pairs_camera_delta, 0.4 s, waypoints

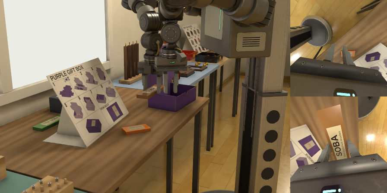R 29 -29 1523, 1 96 28, 90 11 -41, 52. L 93 -26 1313, 1 96 27, -99 5 -15, 25. Base. Camera 546, 0 -96 -27

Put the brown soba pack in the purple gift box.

R: position x=+0 y=-1 z=-1 rotation rx=+0.0 ry=+0.0 rz=+0.1 grip=-6 | L: position x=+0 y=+0 z=+0 | base forward=-11 left=+0 turn_left=-3.3
